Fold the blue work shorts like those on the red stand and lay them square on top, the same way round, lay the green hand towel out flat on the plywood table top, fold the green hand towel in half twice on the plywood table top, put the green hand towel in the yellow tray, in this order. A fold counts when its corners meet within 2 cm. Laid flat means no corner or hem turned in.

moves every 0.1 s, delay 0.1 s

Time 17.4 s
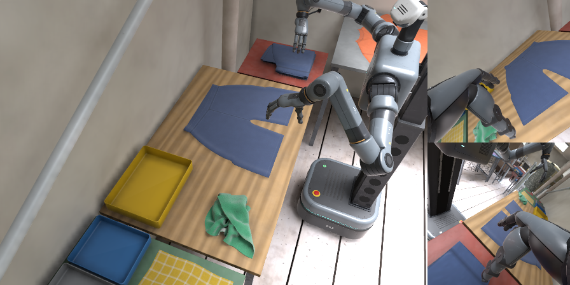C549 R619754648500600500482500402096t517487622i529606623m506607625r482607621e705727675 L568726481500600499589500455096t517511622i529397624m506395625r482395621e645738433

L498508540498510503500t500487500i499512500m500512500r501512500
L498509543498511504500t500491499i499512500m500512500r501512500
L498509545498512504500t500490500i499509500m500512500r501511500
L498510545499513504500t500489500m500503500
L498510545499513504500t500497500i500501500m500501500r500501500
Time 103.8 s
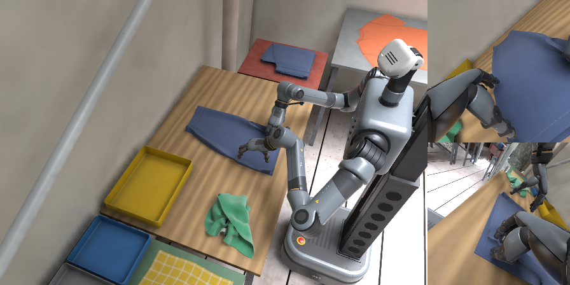C549 R577803529500600500453500412020t517528624i525565625m506565625r486565621e669782563 L547793486499600501590502457096t517513622i529394623m506393625r482393621e578756384

hold
hold
hold
Rm500501501
hold
hold
Rm500502501
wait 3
Ri500501501
hold
hold
R499501498t500502500i500499500m500500501r500499500
Rt500506500i499494500m500495500r500495500
R499501497m500495500
R499501497t500505500i499494500m500494500r500495500
R499501497t500505500i499493500m500495500r500495500
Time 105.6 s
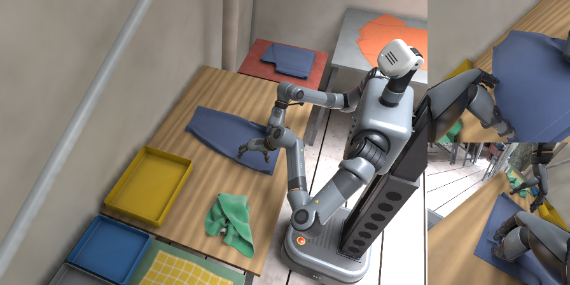C549 R576803528500600500453500412010t517533624i525560625m506560625r486561621e668782562 L546793486499600501590502457096t517513622i529394623m506393625r482393621e578756384

R499500498t500505500i499493500m500495500r500495500
R499501498t500505500i499493500m500495500r500495500
R499501498t500506500i499492499m500495500r500495500
Rt500507499m500494499r500495500
Rt500503499m500494500r500495500
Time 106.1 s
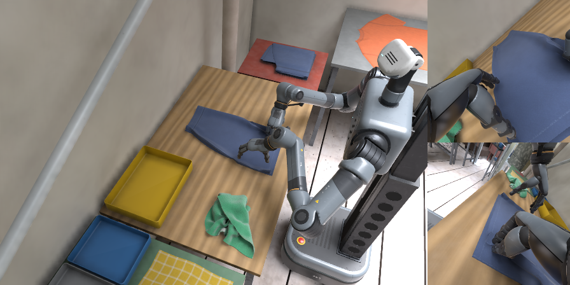C549 R576803527500600500453500412000t516536625i524551625m506553625r487553621e667782562 L547793486499600501590502457096t517513622i529394623m506393625r482393621e578756384

R500501499t502512497i500495499m500498499r500495500
Rt504525490i499488496m500495497
Rt506538481i498481491m500492494
Rt507539478i498477488m500491494
hold
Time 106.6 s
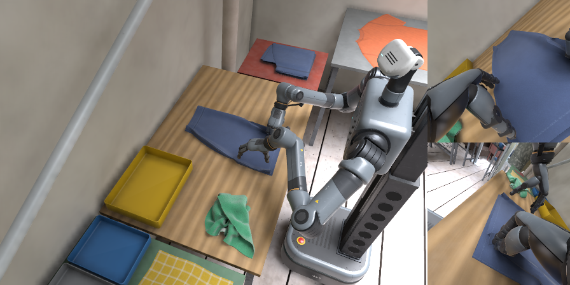C549 R576803527500600500453500412000t515544623i524549625m506550624r487548621e667782562 L546793486499600501590502457096t517513622i529394623m506393625r482393621e578756384

Rm500489494
Rt508535479
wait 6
R500499500498500500500
R500499501497500501500
R501499501496500502500e505503495
R501498502495500503500
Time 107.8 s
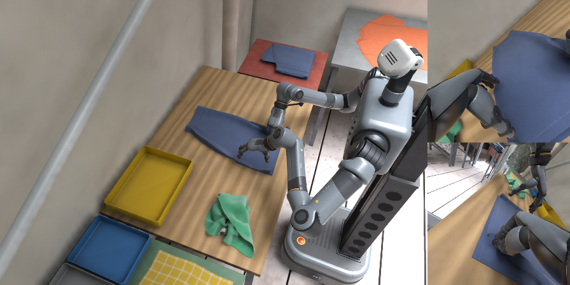C549 R576803527499600497453497412000t514545622i524549624m506551624r487548621e668782562 L546793486499600501590502457096t517513622i529394623m506393625r482393621e578756384

R501498502494500503500
R501498503493499504500
R501499504493500504500
R502499504493500503500
R502499503493500503500
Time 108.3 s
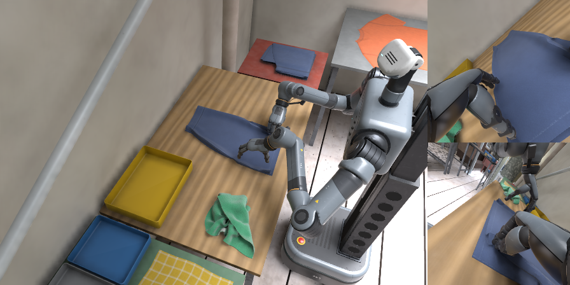C549 R576802528493599485454484413000t514546622i524549624m506551624r487548621e672783559 L546793486499600501590502457096t517513622i529394623m506393625r482393621e578756384

R502500504493500503500
R503500505492500503500
R504500505492500503500
R503500505493500503500
R503501504494500503500
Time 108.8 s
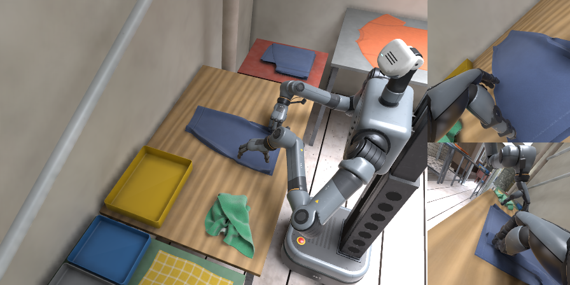C549 R577801530487595472455469416000t514546622i524549624m506551624r487547621e676784557 L546793486499600501590502457096t517513622i529394623m506393625r482393621e578756384

R502501503496500502500
R502500503497500501500
Rt503503499i500499499m500498499r500504500
Rt503502499m500499500
Rt502505498
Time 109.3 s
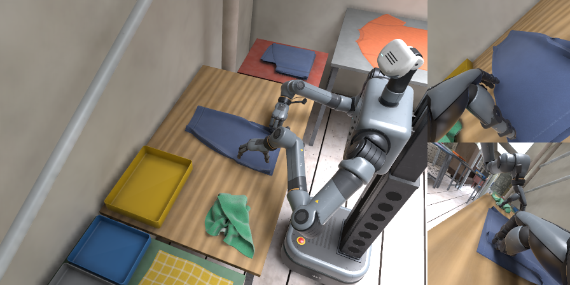C549 R578801531484593466456462418000t515544623i524551625m506551624r487549621e679785556 L546793486499600501590502457096t517513622i529394623m506393625r482393621e578756384

Rt502511496i500494498m500498499
Rt501508496i500495498m500498499
Rt501502499i500499500m500500499
R500500500500500501500t501500499i500500499m500501500
R501500501499500501500t501502499
R502500503498500501500t500502499
R502501504498500501500i500499500
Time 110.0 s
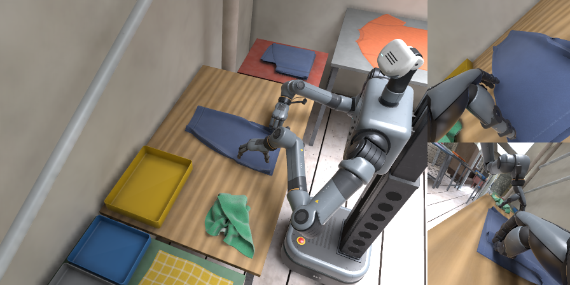C549 R579801532483592465457461419000t515542622i524552624m506552625r487551621e679785556 L546793486499600501590502457096t517513622i529394623m506393625r482393621e578756384

R503501505497500502500
R504500505496500502500
R504500506496500502500
R504500506497500502500
R503501505497500502500
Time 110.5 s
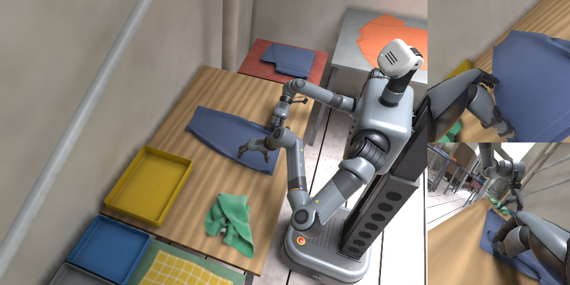C549 R580801534480589460458455421000t515543622i524552625m506552625r487551621e681785555 L546793486499600501590502457096t517513622i529394623m506393625r482393621e578756384

R503501505497500501500
R504501505
R504500506499500500500i500499500
R504501505499500500500
R504501505499500501500
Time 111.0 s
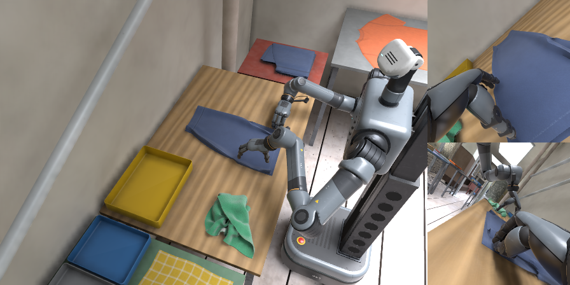C549 R582802537478587456459451423000t515543622i524552625m506552625r487551621e683785554 L546793486499600501590502457096t517513622i529394623m506393625r482393621e578756384

R503501504499500501500
R502501503
R501500502
hold
R500500500
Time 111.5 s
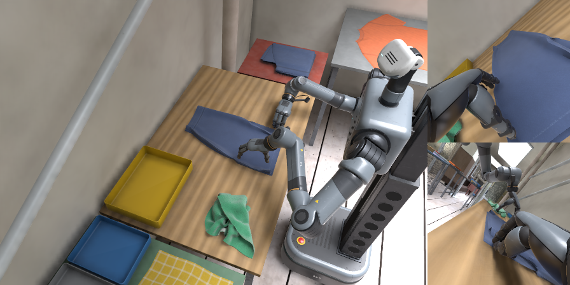C549 R583802539478587455459450424000t515542622i524552625m506552625r487551621e684785554 L546793486499600501590502457096t517513622i529394623m506393625r482393621e578756384

hold
hold
Rm500499500
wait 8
R500498500501500499500t500501499m500501500
R500496499502500498500t500496500i500504501m500505501r500505500
R499494498505500498500t500487500i501513501m500511501r499508500
R498492498507500497500t500483501i501515501m500515501r499513500
R497491497509500495500i501515501m500512500r499509500
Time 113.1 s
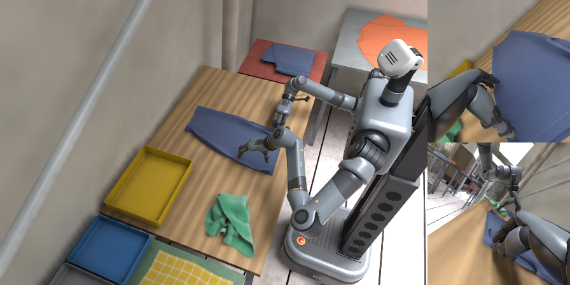C549 R583801538480589459458454422002t515538622i524557626m506557625r487555621e684784556 L546793486499600501590502457096t517513622i529394623m506393625r482393621e578756384

R497491495510500495500t501493500i501506499r499508500
R495493493511500495500t501498500m500502499
R494495491511500495500t501500500
R494496490511500495500i500499500
R494497491510500495500i500499500m500499500e485498505
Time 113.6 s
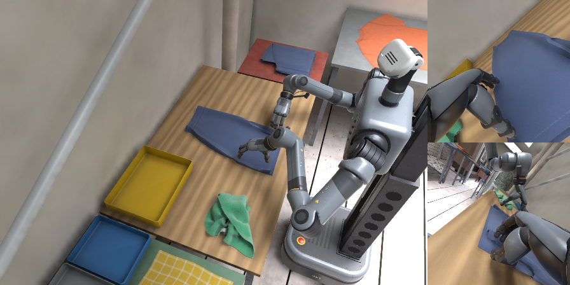C549 R581797536489596476455474415027t516525623i525568625m506568625r486567621e679782561 L546793486499600501590502457096t517513622i529394623m506393625r482393621e578756384

R494498491511500495500
R494499490511500495500t501501501
R496502492509500496500
R498506494507500497500
R499509497504500498500
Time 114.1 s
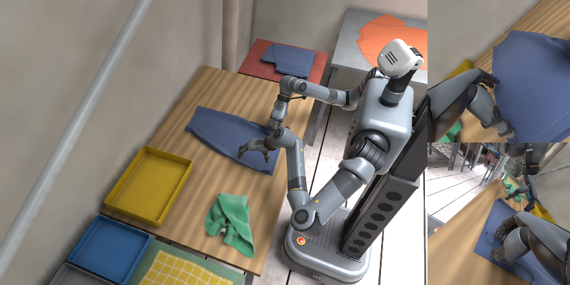C549 R578797532498600495453495412025t517526624i525567625m506567625r486567621e670780565 L546793486499600501590502457096t517513622i529394623m506393625r482393621e578756384

R500509498502500499500
R500509499
R500508500
R500506500
R500504500
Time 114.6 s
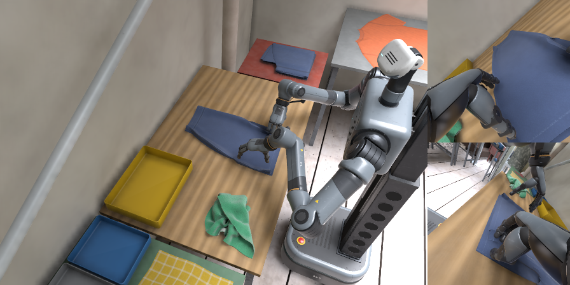C549 R578802531500600499453500412025t517526624i525567625m506567625r486567621e670780565 L546793486499600501590502457096t517513622i529394623m506393625r482393621e578756384

hold
R500501500
hold
Ri500499499
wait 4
R500500499t500504500i500499501m500497500r500497500
R499500498t500506500i500497501m500495500r500495500
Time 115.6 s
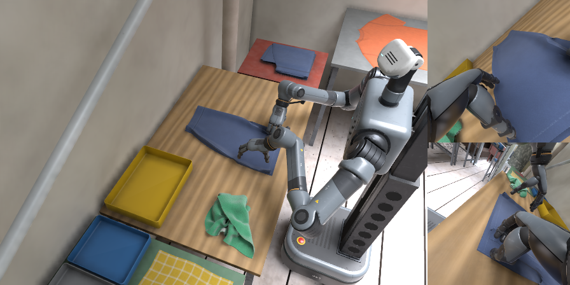C549 R578803531500600499453499412024t517526624i525566624m506567625r486567621e670780564 L546793486499600501590502457096t517513622i529394623m506393625r482393621e578756384

R499500497t500506500i500496500m500495500r500495500
R499500497t500506500i499494500m500494500r500495500
R499500498t500505500i499494500m500494500r500495500
R499500498t500505500i499495500m500494500r500495500
R499500498t500505500i499494500m500494500r500495500
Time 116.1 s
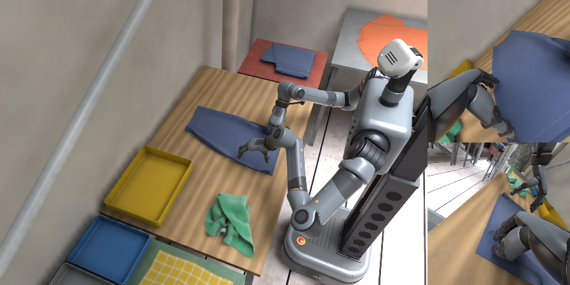C549 R578803530500600499453499412007t517535624i525559625m506558625r486559621e670781564 L546793486499600501590502457096t517513622i529394623m506393625r482393621e578756384

R499500498t500505500i499494500m500494500r500495500
R499500498t500506500i499493500m500494500r500494500
Rt500506500i499493499m500494500r501494500
Rt500506499i499494498m500495499r501494500
Rt502517494i499489496m500494497
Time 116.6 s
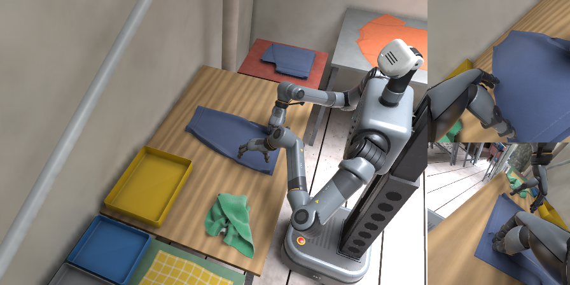C549 R577803529500600499453499412000t517541625i524552625m506550626r487551621e669781564 L546793486499600501590502457096t517513622i529394623m506393625r482393621e578756384

Rt504532485i498481491m500490494
Rt507541476i498474487m500487492
Rt507539477
hold
hold
hold
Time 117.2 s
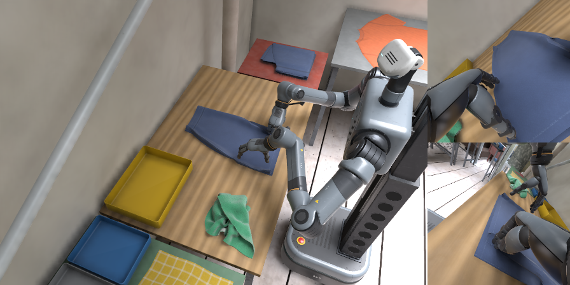C549 R577803529500600499453499412000t515546623i524551625m506549625r487548621e669781564 L546793486499600501590502457096t517513622i529394623m506393625r482393621e578756384

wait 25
Rt506531482i498480490m500491494r500502500
R500499500t503510494i500497498m500505500r499511501
R500497500t502486500i501512500m500512500r499515500
R500496500501500500500t501478501i501516500m500514500r498517500
R501495501t501481502m500510500r499510499
R501495501t500489501i501509500m500509500r499507500
R500495502499500501500r500503500
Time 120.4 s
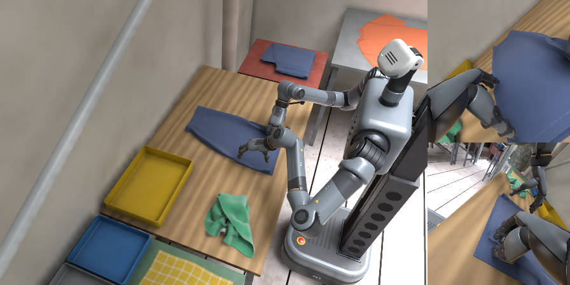C549 R577801529500600500453500412019t517528623i525565625m506563625r486566621e669780564 L546793486499600501590502457096t517513622i529394623m506393625r482393621e578756384

R499496502497500502500
R499499502497500502500
R499502502497500501500
R500503501
R500504501
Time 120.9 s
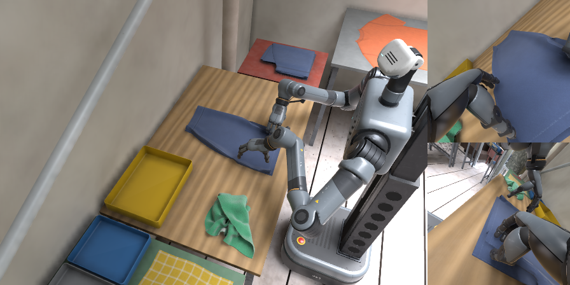C549 R577800530498600496453495412027t517525624i526569625m506569625r485569621e670781564 L546793486499600501590502457096t517513622i529394623m506393625r482393621e578756384

R500503500
R500502500
hold
R500501500
hold
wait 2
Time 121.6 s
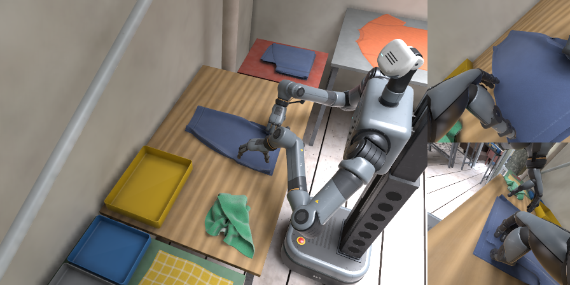C549 R577802530498600496453495412027t517525624i526569625m506569625r485569621e670781564 L546793486499600501590502457096t517513622i529394623m506393625r482393621e578756384

hold
R500501500
R500502500r500500499
R500503500
R500503500
R500503499
Rr500500501
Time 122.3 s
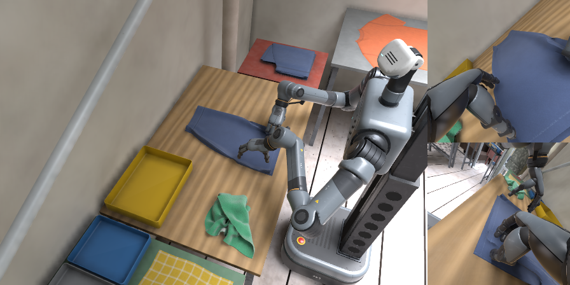C549 R577803530498600496453495412028t517525624i526569625m506569625r485569620e670781564 L546793486499600501590502457096t517513622i529394623m506393625r482393621e578756384

R499501498i500499500
R499501497
R499500497
R499500497i500501500
R499501497
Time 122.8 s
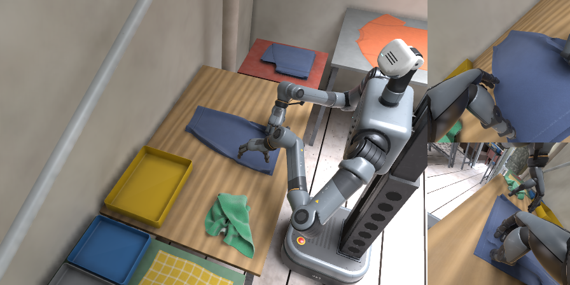C549 R576803529498600496453495412026t517525624i525567625m506568624r485569621e670781563 L547793486499600501590502456096t517513622i529394623m506393625r482393621e578756384

R499501498
R499500499
Ri500502500
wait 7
Rm500501501
hold
hold
Rm500502500
hold
Ri500501501
hold
hold
hold
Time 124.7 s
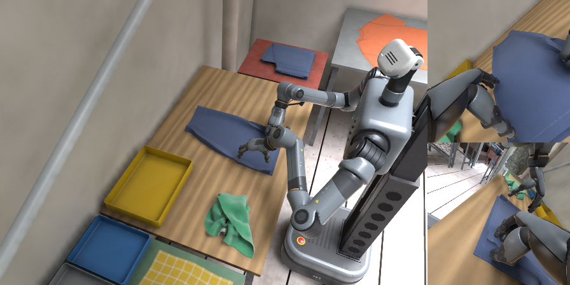C549 R576803528498600495453495412028t517525624i525569625m506569625r485569621e669781563 L547793486499600501590502457096t517513622i529394623m506393625r482393621e578756384

hold
Ri500501500
Rm500500501
Rm500500501
Rm500499500
Ri500501500m500500499
R500501499t500502500i500498500m500498500r500498500
Rt500506500i499494500m500495500r501494500
R499500498
R499500498t500505500i499494500m500495500r501494500
R499500498t500505500i499493500m500495500r501494500
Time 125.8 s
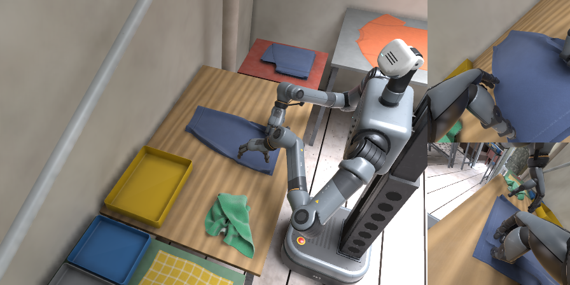C549 R576803527498600495453495412017t517530624i525564625m506564625r486563621e669781563 L547793486499600501590502457096t517513622i529394623m506393625r482393621e578756384

R499500498t500505500i499493500m500495500r501494500
R499501498t500505500i499493499m500495500r501494500
R499501497t500505500i499492499m500495500r501494500
R499500497t500506500m500495500r501494499
R499500497t501506500i499494500m500494500r501494499
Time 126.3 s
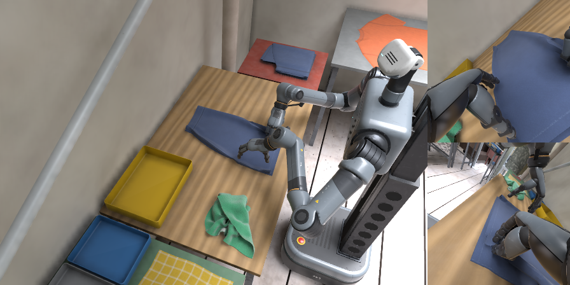C549 R575803526498600496453495412003t516535624i524554625m506557625r487554622e668781563 L547793486499600501590502457096t517513622i529394623m506393625r482393621e578756384

R499501497t501507499i500495499m500494499r501494500
Rt501508499m500494500
Ri500497499m500497500
Rt503517494i499492497m500497498
Rt505531486i499483492m500493495
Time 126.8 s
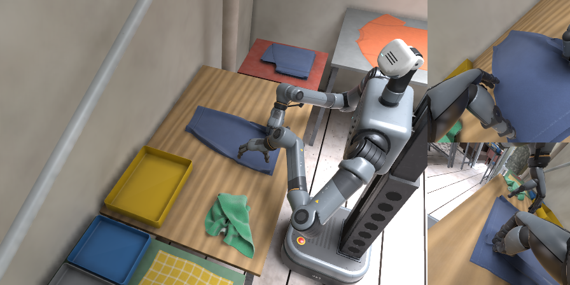C549 R575803525498600496453495412000t515539625i524551625m506550625r487547621e668781562 L547793486499600501590502456096t517513622i529394623m506393625r482393621e578756384

Rt508542476i498475487m500489493
Rt507538478i498477488
hold
hold
hold
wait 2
